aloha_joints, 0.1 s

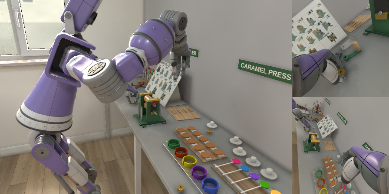R joints 86 82 -33 106 105 -85 -14, 422 -349 394, 1 0 -100, 76 64 0, 37, tips 15 21 124, 23 73 125, 6 73 125, -10 40 66. L joints 72 76 -89 107 30 -31 60, 441 337 18, 0 0 -100, -99 11 0, 21, tips 15 -30 124, 24 -66 125, 6 -66 125, -10 -40 65. Torso joints 471. Base. Camera 29 -1044 592, 33 88 -35, 94 -35 1
[1.257, 1.323, -1.557, 1.869, 0.519, -0.537, 1.042, 0.22, 0.015, -0.030, 0.124, 0.024, -0.066, 0.125, 0.006, -0.066, 0.125, -0.010, -0.040, 0.065, 1.496, 1.428, -0.579, 1.848, 1.836, -1.492, -0.245, 0.39, 0.015, 0.021, 0.124, 0.023, 0.073, 0.125, 0.006, 0.073, 0.125, -0.010, 0.040, 0.066, 0.471, 0.000, 0.000, 0.000]

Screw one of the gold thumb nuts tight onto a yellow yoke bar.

[1.257, 1.323, -1.557, 1.869, 0.519, -0.537, 1.042, 0.05, 0.017, -0.045, 0.119, 0.023, -0.058, 0.123, 0.006, -0.059, 0.122, -0.010, -0.040, 0.062, 1.496, 1.428, -0.579, 1.848, 1.836, -1.492, -0.246, 0.39, 0.015, 0.021, 0.124, 0.023, 0.073, 0.125, 0.006, 0.074, 0.125, -0.010, 0.040, 0.066, 0.471, 0.000, 0.000, 0.000]
